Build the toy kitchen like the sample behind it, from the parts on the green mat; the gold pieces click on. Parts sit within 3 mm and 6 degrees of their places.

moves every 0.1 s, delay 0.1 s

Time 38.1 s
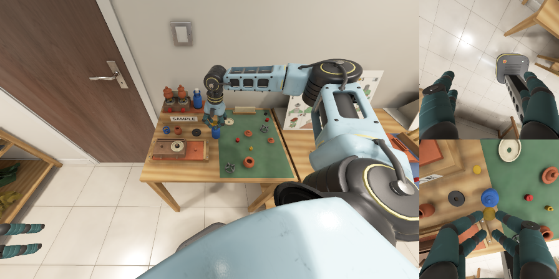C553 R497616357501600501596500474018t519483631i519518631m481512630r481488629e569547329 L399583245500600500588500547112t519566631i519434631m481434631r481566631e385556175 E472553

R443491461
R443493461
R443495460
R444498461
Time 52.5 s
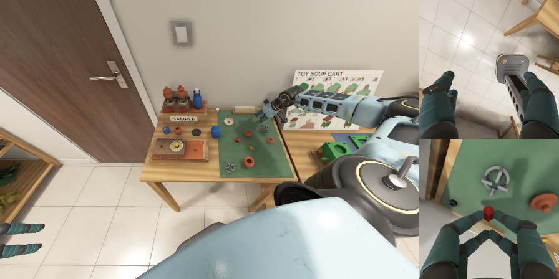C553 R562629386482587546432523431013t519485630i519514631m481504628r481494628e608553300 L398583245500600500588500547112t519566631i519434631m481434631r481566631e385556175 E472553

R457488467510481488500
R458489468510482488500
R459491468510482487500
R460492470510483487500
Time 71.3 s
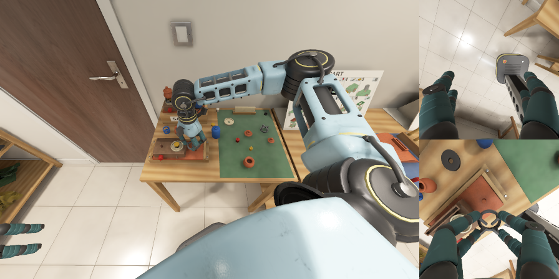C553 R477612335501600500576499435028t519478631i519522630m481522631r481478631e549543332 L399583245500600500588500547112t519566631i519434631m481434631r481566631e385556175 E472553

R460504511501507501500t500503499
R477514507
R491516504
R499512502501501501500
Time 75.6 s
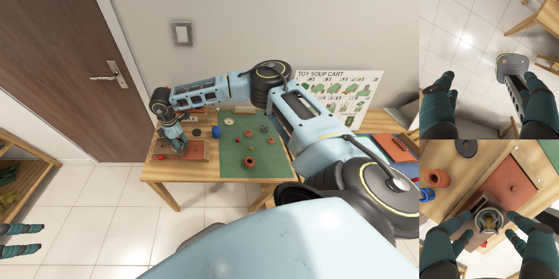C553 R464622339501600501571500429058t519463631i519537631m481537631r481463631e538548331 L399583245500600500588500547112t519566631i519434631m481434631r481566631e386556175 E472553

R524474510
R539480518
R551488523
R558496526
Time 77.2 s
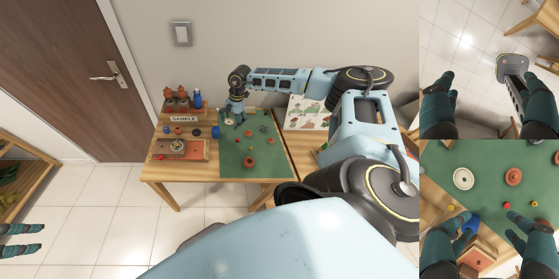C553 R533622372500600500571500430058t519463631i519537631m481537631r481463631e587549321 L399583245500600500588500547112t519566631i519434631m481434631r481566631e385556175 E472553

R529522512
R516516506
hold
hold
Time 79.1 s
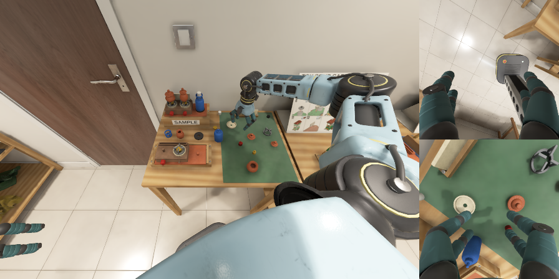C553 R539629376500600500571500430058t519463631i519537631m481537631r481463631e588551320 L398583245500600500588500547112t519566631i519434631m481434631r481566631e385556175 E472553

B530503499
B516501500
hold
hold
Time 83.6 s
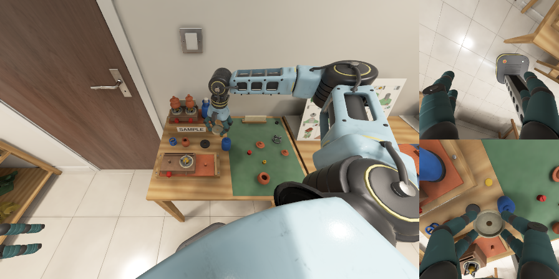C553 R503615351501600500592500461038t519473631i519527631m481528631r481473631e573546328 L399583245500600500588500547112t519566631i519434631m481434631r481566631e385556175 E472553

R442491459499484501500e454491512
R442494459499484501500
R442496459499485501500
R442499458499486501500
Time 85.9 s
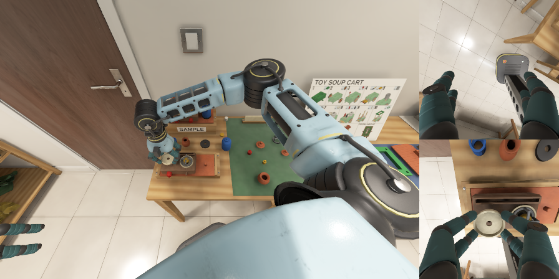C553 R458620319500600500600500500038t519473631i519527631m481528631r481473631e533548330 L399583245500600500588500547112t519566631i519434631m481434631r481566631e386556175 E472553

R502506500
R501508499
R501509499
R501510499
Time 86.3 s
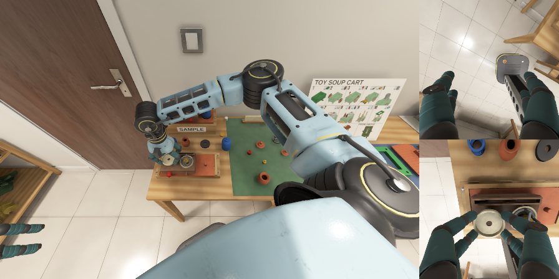C553 R458622319501600501600499500038t519473631i519527631m481528631r481473631e532549330 L399583245500600500588500547112t519566631i519434631m481434631r481566631e386556175 E472553

R501511500
R501511500
R501508500
hold
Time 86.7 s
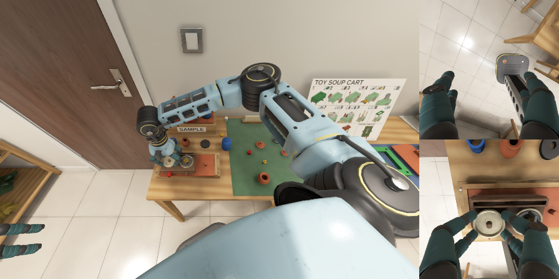C553 R458626319501600501600499500038t519473631i519527631m481528631r481473631e531551330 L399583245500600500588500547112t519566631i519434631m481434631r481566631e386556175 E472553

hold
hold
Rt499503500i501494499m501493499r501506500
R502499499t500501500i500498500m500498500r500502500
Rt500499500i500501500m500501500r500499500
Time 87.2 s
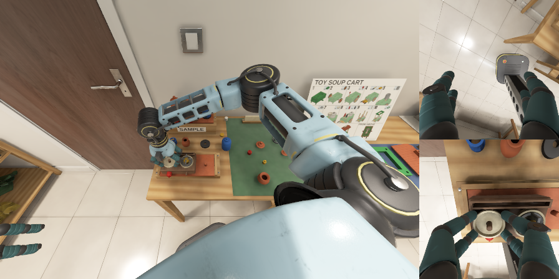C553 R458626319501600501600499500039t519472631i519527631m481528631r481472631e531551330 L399583245500600500588500547112t519566631i519434631m481434631r481566631e385556175 E472553

R501496500t500497500i500503500m500503500r500497500
R502484500500503500500t500496500i500504500m500504500r500496500
R504469501501507500500
R510454504501513501500
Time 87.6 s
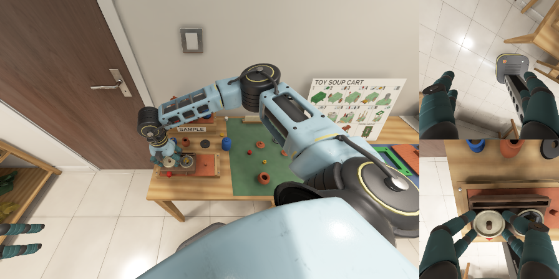C553 R459622319501600501600499497046t519469631i519531631m481532631r481469631e532549330 L399583245500600500588500547112t519566631i519434631m481434631r481566631e386556175 E472553

R517445508502518501500t500499500i500502500e520469502
R527444514502522501500t500499500r500499500e529469502
R534449518502524501500r500499500
R541457521502525501500
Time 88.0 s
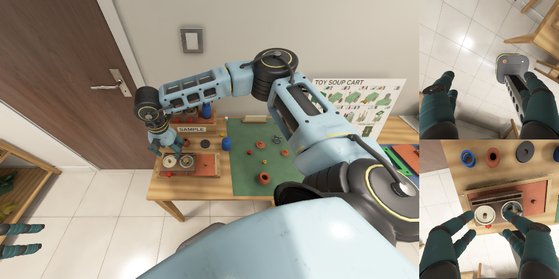C553 R466604324500600503597501474048t519468631i519532631m481532631r481468631e542539331 L399583245500600500588500547112t519566631i519434631m481434631r481566631e386556175 E472553

R544466524501525501500
R547474525501525501500
R548480526502525501500
R548486525502525502500
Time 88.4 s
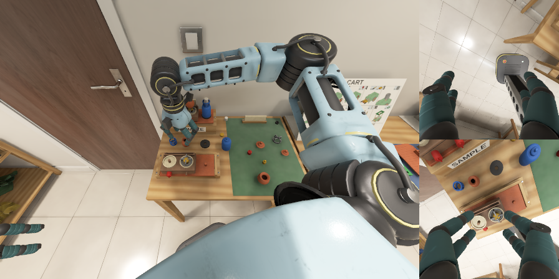C553 R480594332499600506585504448049t519468631i519532631m481532631r481468631e557536330 L399583245500600500588500547112t519566631i519434631m481434631r481566631e385556175 E472553

R549490525502525502500
R548494525501525502500
R548497525501525502500
R547500525502525502500
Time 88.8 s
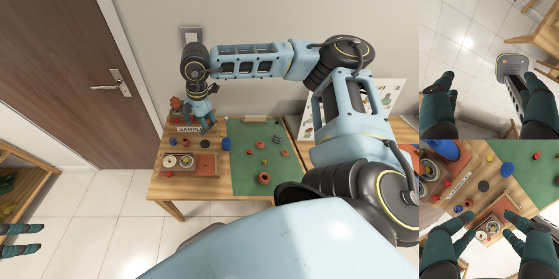C553 R496592341498600508567507426049t519468631i519532631m481532631r481468631e573537327 L399583245500600500588500547112t519566631i519434631m481434631r481566631e385556175 E472553

R546502524502525502500
R545504524502525502500e532506484
R544505523501525502500
R543506523502525503500
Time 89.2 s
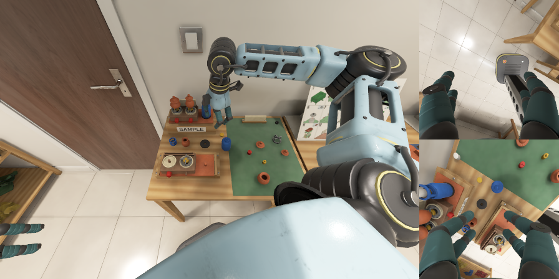C553 R511593349497599510542510410049t519468631i519532631m481532631r481468631e586540321 L399583245500600500588500547112t519566631i519434631m481434631r481566631e385556175 E472553

R543508523502525503500
R543509523502525503500
R543510523501525503500
R543510522501524503500
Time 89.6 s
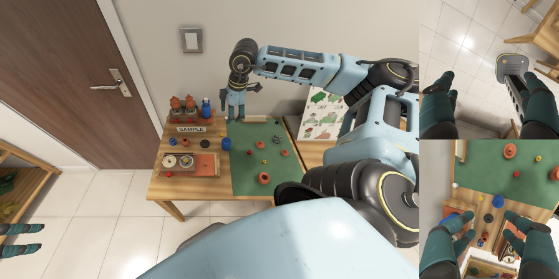C553 R523595356497599512517513402049t519468631i519532631m481532631r481468631e595544315 L399583245500600500588500547112t519566631i519434631m481434631r481566631e385556175 E472553

R542511522502524503500
R542512522502524504500
R542514522502525504500
R543514522502525504500
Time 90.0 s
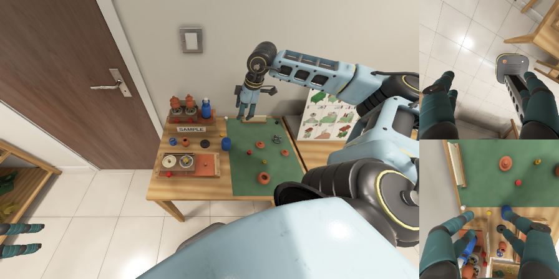C553 R537599364496599515489514402049t519468631i519532631m481532631r481468631e601548309 L399583245500600500588500547112t519566631i519434631m481434631r481566631e385556175 E472553

R542515522502525504500
R542516522501524504500
R543517522501524505500
R543518522501524505500
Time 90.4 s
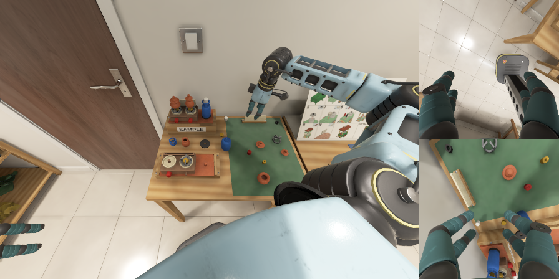C553 R553605373495598517457513411049t519468631i519532631m481532631r481468631e604550305 L398583245500600500588500547112t519566631i519434631m481434631r481566631e385556175 E472553

R544519522502524505500
R544520523502524505500
R544521523502525505500
R544523524501525505500
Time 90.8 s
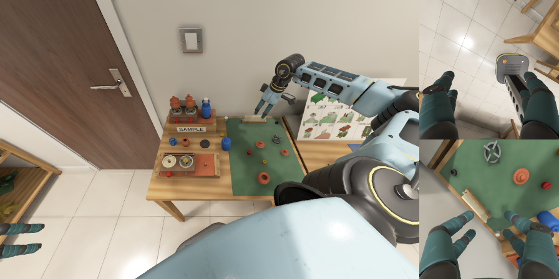C553 R566611380494598519436511424049t519468631i519532631m481532631r481468631e606551303 L398583245500600500588500547112t519566631i519434631m481434631r481566631e385556175 E472553

R545525524501524505500
R546528524501524505500
R547531524501524506500
R546535525502524506500
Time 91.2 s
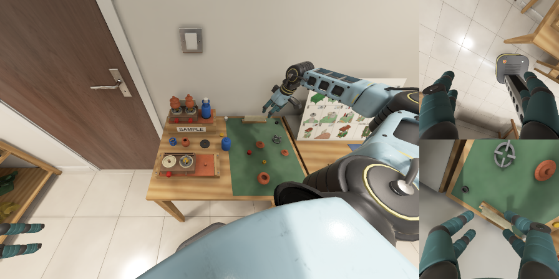C553 R581620389494597521416507445049t519468631i519532631m481532631r481468631e604552305 L398583245500600500588500547112t519566631i519434631m481434631r481566631e385556175 E472553

R544538524502523506500e482503522
R534538518502520504500
R523534512501516503500
R511523506
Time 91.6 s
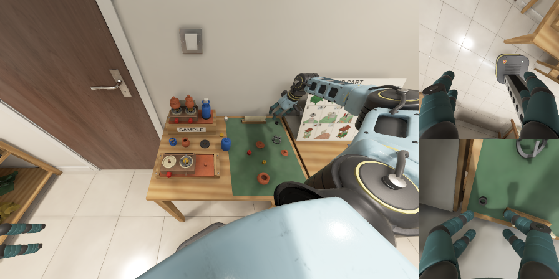C553 R595635397493597524404500471049t519468631i519532631m481532631r481468631e598555312 L398584245500600500588500547112t519566631i519434631m481434631r481566631e385556175 E472553

hold
R500503500501501500500
hold
hold
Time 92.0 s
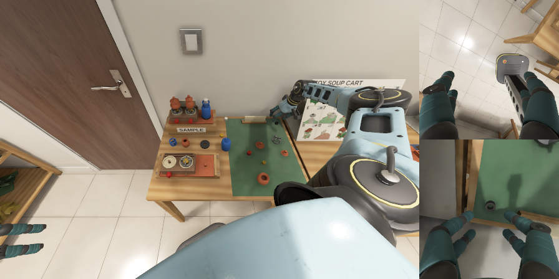C553 R596639398493597525403500474049t519468631i519532631m481532631r481468631e597556313 L399584245500600500588500547112t519566631i519434631m481434631r481566631e385556175 E472553

hold
R500499499
hold
R498498498
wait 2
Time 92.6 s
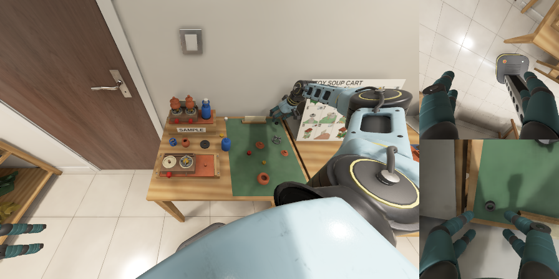C553 R596638397493597525403500474049t519468631i519532631m481532631r481468631e597556313 L398584245500600500588500547112t519566631i519434631m481434631r481566631e385556175 E472553

hold
hold
R499506498t500505500i500495500m500495500r500505500
R499513498
R499516498i500495500m500495500r500505500
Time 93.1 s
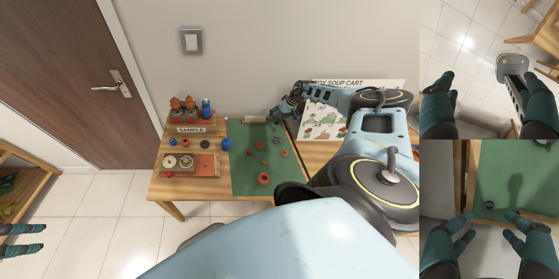C553 R596639397493597525403500474045t519470631i519531631m481531631r481469631e596556313 L398584245500600500588500547112t519566631i519434631m481434631r481566631e385556175 E472553

R500514499t500505500i500495500m500495500r500505500
R500509499t500501500i500499500m500498500r500501500
Rt500504500i500493499m500493499r500507499
Rt500502500i500498500m500498500r500502500
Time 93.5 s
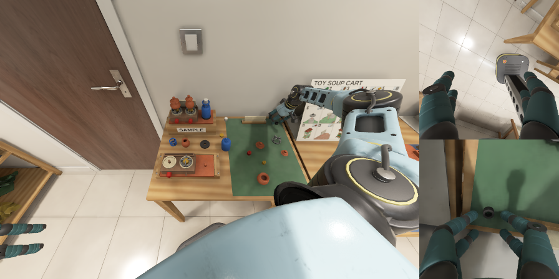C553 R596644397493597525403500474036t519474631i519526631m481526631r481474631e595558314 L398584245500600500588500547112t519566631i519434631m481434631r481566631e385556175 E472553

Rt500503499i500495499m500495499r500505499
Rt500507499i500491498m500491498r500509498
Rt499500500i500500501m500501500r500500501
Rt500509501i500491501m500491501r500509501
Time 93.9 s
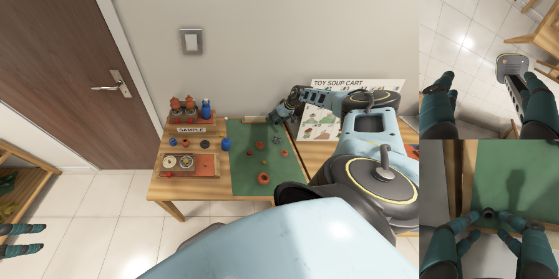C553 R596644397493597525403500474024t519479630i519519630m481519630r481481630e595558314 L398584245500600500588500547112t519566631i519434631m481434631r481566631e385556175 E472553

R500500500t500501500i500499500m500498500r500501500
R501501500t500504499i500494498m500493498r500507498
Rt500505498i500492497m500492497r500508497
R501501500i500492498m500492498
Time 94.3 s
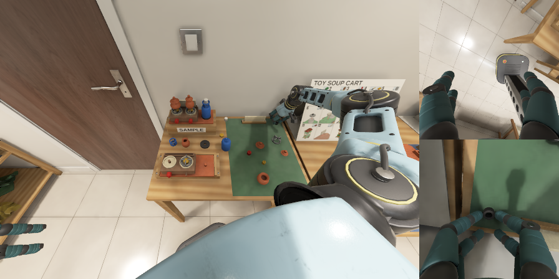C553 R596644397493597525403500474017t519483630i519516630m481514629r481486629e595558315 L398584245500600500588500547112t519566631i519434631m481434631r481566631e385556175 E472553

hold
hold
Rm500499500r500501500
hold
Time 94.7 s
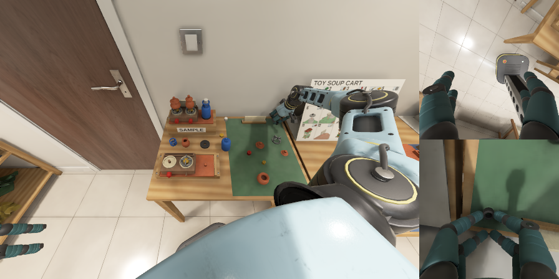C553 R596644398493597525403500474016t519483630i519515630m481508628r481491628e594558315 L398584245500600500588500547112t519566631i519434631m481434631r481566631e385556175 E472553

hold
R499493499500499500500
R497478498500496500500
R489463493499492499500i500495499m500501501r500499501
R476453485499486498500t500502500i500497499m500503501r500497501
R463454477498482497500
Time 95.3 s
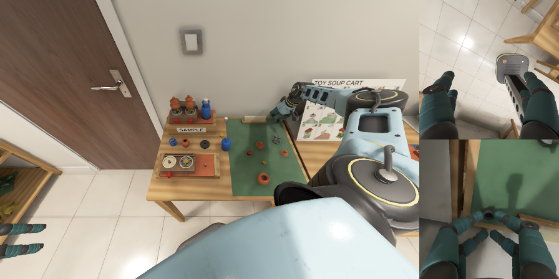C553 R593635395492597523406501466016t519483630i519516630m481509629r481490629e599554311 L398584245500600500588500547112t519566631i519434631m481434631r481566631e385556175 E472553

R452460472498480497500t500503499i500495498m500501500r500499500
R446468469497478497500t500504499i500494498m500499500r500502500
R442474467497477497500t500505499i500493498m500498499r500503499
R441479466497476497500m500497499
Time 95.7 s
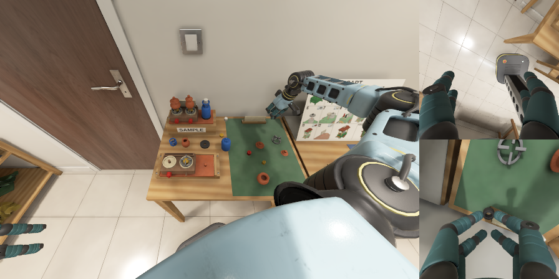C553 R578624388491598520415503448016t519483630i519515630m481510629r481489629e604552305 L398584245500600500588500547112t519566631i519434631m481434631r481566631e385556175 E472553

R442483466496476498500i500492498
R442485466496475498500
R443488467496475498500r500501500
R444489467497475499500
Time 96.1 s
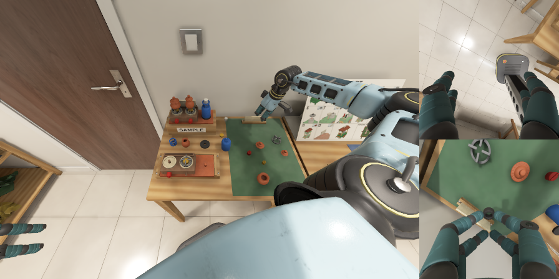C553 R557618375490599513435504424015t519484631i519515631m481508628r481491628e604552305 L398584245500600500588500547112t519566631i519434631m481434631r481566631e385556175 E472553

R445491468497475499500
R445491468497475500500
R446492468497475500500e485493517 Le499500500
R446493468497475501500e482491518
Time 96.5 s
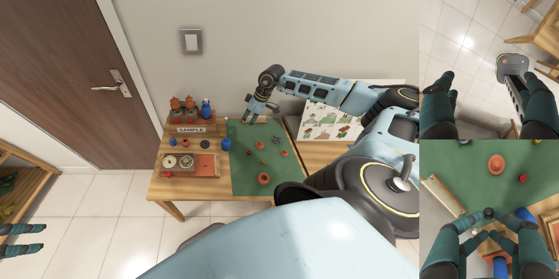C553 R541616366489599508457502410015t519484631i519515631m481508628r481492628e601551309 L399584245500600500588500547112t519566631i519434631m481434631r481566631e385556175 E472553

R447494469497475501500
R447494469497475501500
R447494469498476501500
R447495468498476502500
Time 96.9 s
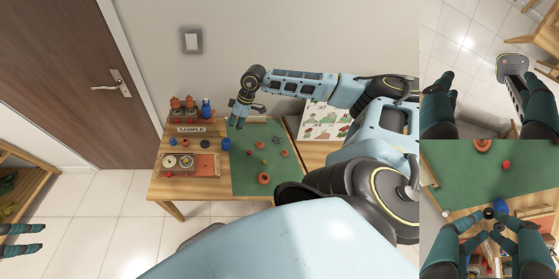C553 R520613354487599501487499401015t519484631i519515631m481508628r481492628e593547316 L399584245500600500588500547112t519566631i519434631m481434631r481566631e385556175 E472553

R447496468498476502500e469493522
R446496468498475503500e465491522
R445497468498476503500
R444497467498476504500
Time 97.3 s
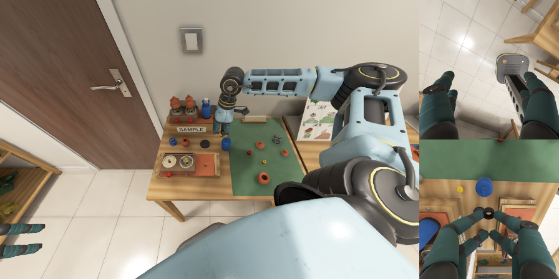C553 R504611345486599496512497401015t519484631i519515631m481508628r481492628e582544324 L399583245500600500588500547112t519566631i519434631m481434631r481566631e385556175 E472553

R443498466499476504500
R442499466499476504500
R440500465499476505500
R439501464499477505500e445500512
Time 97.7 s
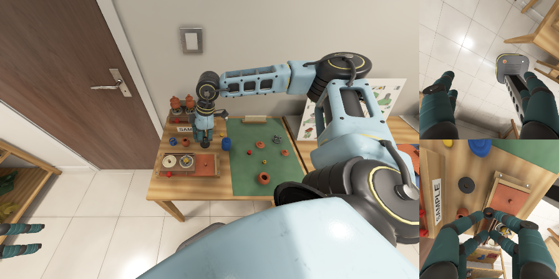C553 R485611334485598490540497408015t519484631i519515631m481508628r481492628e566544330 L399583245500600500588500547112t519566631i519434631m481434631r481566631e385556175 E472553

R439502464499478505500e443500508
R441505465499480505500
R445509468499481505500
R456514474499485505500
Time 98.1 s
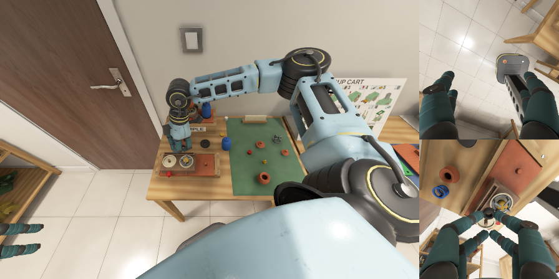C553 R465611322483597484562498421015t519484631i519515631m481508628r481492628e547544332 L399583245500600500588500547112t519566631i519434631m481434631r481566631e385555175 E472553

R472519483500490504500
R486517492500495503500
R496511497
Rt500504499i500494498m500501501r500499501
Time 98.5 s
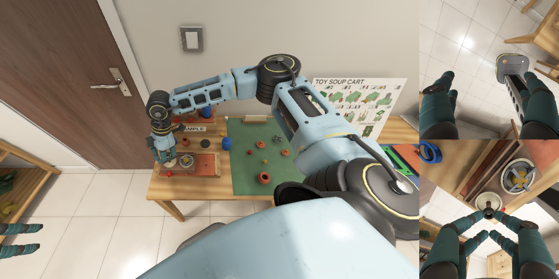C553 R455617316482597482571500429015t519484631i519515631m481508628r481492628e540547332 L399583245500600500588500547112t519566631i519434631m481434631r481566631e385555175 E472553

R501501500t500503499i500496498m500503501r500497501
hold
hold
hold
hold
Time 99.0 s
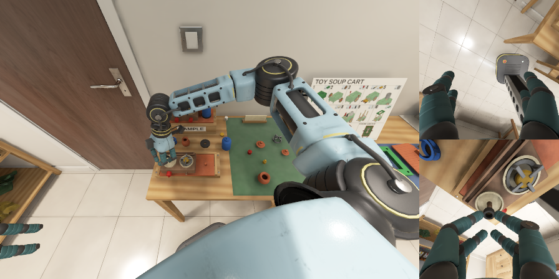C553 R455618316482597482571500429016t519484631i519516630m481510629r481489629e540548332 L399583245500600500588500547112t519566631i519434631m481434631r481566631e385556175 E472553

R503500501
hold
hold
hold
hold
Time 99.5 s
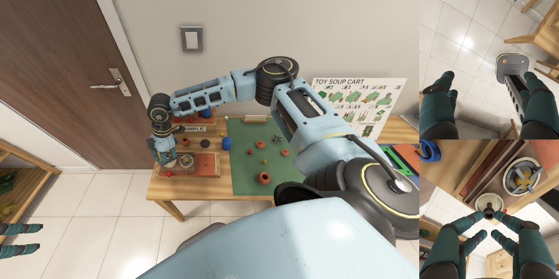C553 R455618316482597482571500429016t519484631i519516630m481511629r481489629e540548332 L399583245500600500588500547112t519566631i519434631m481434631r481566631e385555175 E472553

R502501499499500501500
R503503499499500502500
R503506499
R503508500
R502511499
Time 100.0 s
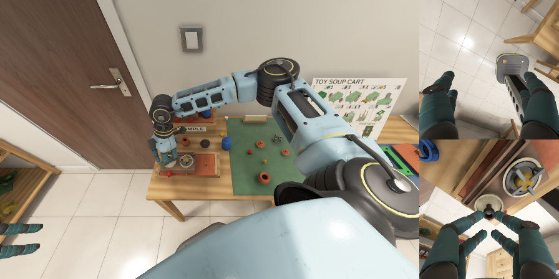C553 R456620316480596481571501429016t519484631i519516630m481511629r481489629e541549332 L399583245500600500588500547112t519566631i519434631m481434631r481566631e385556175 E472553

R501512499
R501509499
hold
hold
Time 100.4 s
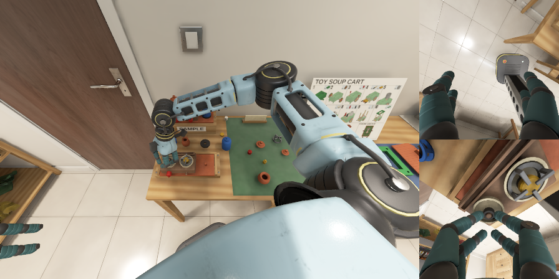C553 R456623316480596481571501429016t519484631i519516630m481511629r481489629e541550332 L399583245500600500588500547112t519566631i519434631m481434631r481566631e385556175 E472553

hold
Rt500502499i500496499
R501499500t500501500i500499500
Rt500499500i500501500m500501500r500499500
R501496500t500497500i500503500m500503500r500497500
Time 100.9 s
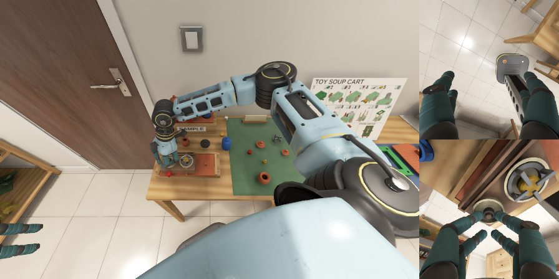C553 R456623316480596481571501429017t519483631i519517631m481511629r481489629e541550332 L399583245500600500588500547112t519566631i519434631m481434631r481566631e385556175 E472553

R502486500501498500500
R505473502501495500500
R515464510503489500500m500504501r500496501
R526461519504484500500m500505501r500495501
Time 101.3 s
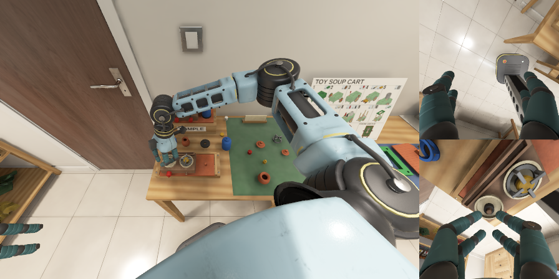C553 R457616317481596481574502433022t519481631i519519631m481514629r481486629e543547332 L399583245500600500588500547112t519566631i519434631m481434631r481566631e385556175 E472553

R536468528505480500500m500505501
R542478533505478499500m500504501r500497501
R544487534505477499500r500498501
R545493534505476499500e530497498
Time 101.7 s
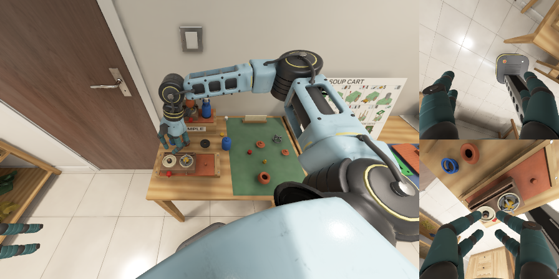C553 R469607328485597483588505453022t519480631i519519631m481518630r481482631e554544332 L399583245500600500588500547112t519566631i519434631m481434631r481566631e385556175 E472553

R544496533505476499500e528498497
R543499533505477498500e526497496
R542502532505477498500
R541503531504477498500
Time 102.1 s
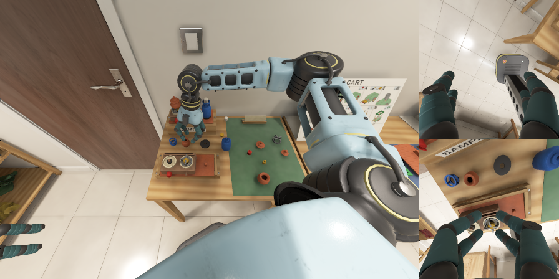C553 R484607339491598485597506478022t519480631i519519631m481519631r481481631e563544331 L399583245500600500588500547112t519566631i519434631m481434631r481566631e385556175 E472553

R541504531504477498500
R541506531503477498500
R541508532503477498500
R541511532503476498500
